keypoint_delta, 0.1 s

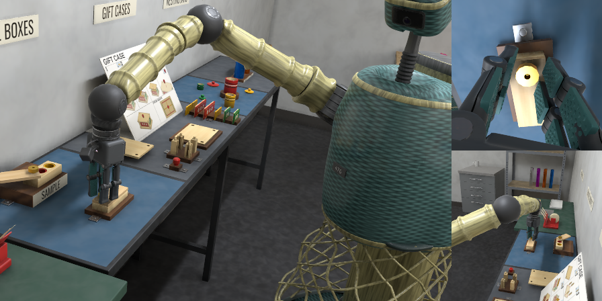R -221 622 1120, 0 100 0, -75 0 66, 32. Base. Camera 1485, 5 39 92, 99 -14 0

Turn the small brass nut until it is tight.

R500500500510501521489501480
